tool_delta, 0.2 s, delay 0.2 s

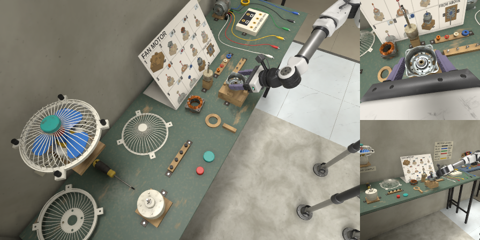R 192 809 654, -70 56 44, 54 1 84, 75. Base. Camera 913, -5 87 50, 100 6 0

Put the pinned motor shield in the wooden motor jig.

R496501503500500500490 B500500500
